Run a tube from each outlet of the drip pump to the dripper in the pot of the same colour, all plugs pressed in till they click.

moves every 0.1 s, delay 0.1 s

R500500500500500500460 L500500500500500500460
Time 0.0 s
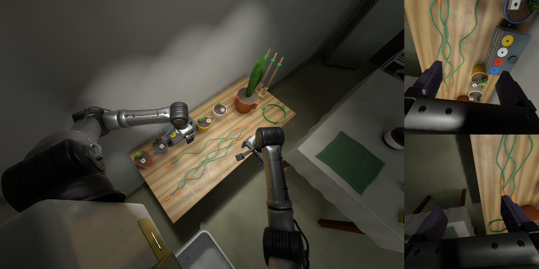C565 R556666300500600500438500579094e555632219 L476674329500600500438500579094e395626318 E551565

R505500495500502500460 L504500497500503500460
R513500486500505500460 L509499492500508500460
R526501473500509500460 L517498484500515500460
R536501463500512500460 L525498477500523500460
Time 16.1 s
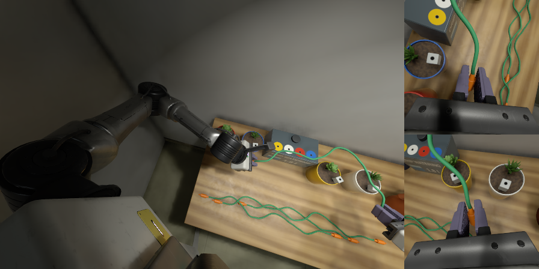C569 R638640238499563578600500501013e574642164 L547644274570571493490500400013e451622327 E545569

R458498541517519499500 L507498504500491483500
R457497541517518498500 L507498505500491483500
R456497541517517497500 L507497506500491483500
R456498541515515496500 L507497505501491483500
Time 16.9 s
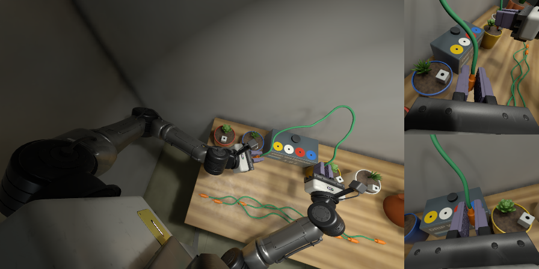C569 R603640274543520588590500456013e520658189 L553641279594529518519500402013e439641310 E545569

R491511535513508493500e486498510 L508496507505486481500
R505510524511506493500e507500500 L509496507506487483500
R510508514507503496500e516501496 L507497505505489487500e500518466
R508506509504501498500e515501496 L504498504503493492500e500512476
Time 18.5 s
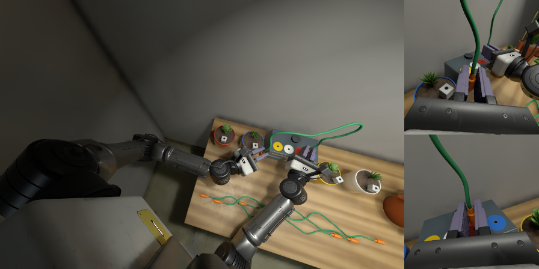C569 R603645286553500585585500447013e522658190 L556640283592500540540500408013e438652292 E545569

R523501493 L495501524
R528503495 L497503529
R521506499 L501506521500500501500
R510508503 L503508509
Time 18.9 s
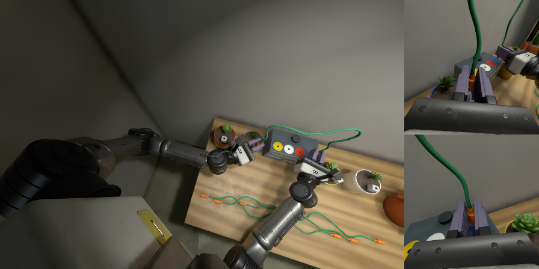C569 R613646284552500585585500448013e532658187 L555641293592501539539500408013e434649297 E545569

R502509502 L502508501
R500506500 L500506500
R499505499 L499505500
R499506500 L499505500
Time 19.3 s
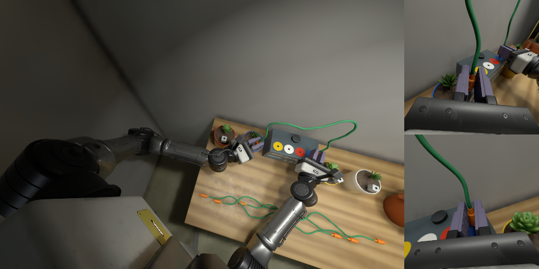C569 R614649284552500585585500448013e534658186 L555644294592501539539500408013e434650297 E545569

R499507500 L499506500
R499508500499500501500 L499508500499500501500
R499508500 L499507501
hold
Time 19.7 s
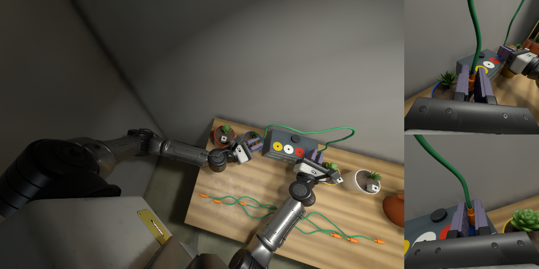C569 R614650284553500585585500447013e534658185 L555645293592501539539499408013e434650296 E545569

hold
hold
hold
hold
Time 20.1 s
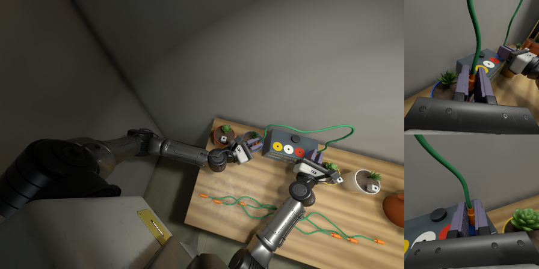C569 R614650284553500585585500447013e534658185 L555645293592501539539499408013e433650296 E545569

hold
R498511499498499501500 L499509501500499502500
R497516499497499502500 L498513501500499503500
R497521499496499502500 L497517501499499504500
R496525499495499503500 L497521501
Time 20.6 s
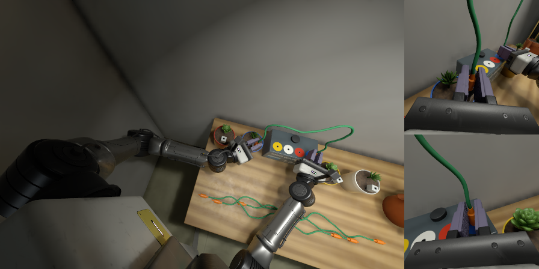C569 R613651284552500585585500448013e534658184 L555646293592501540540500408013e433650295 E545569

R495526498 L496523501499499504500
R495527498495499503500 L496522501499499505500
R495528498 L496522501
R495526498 L496521501
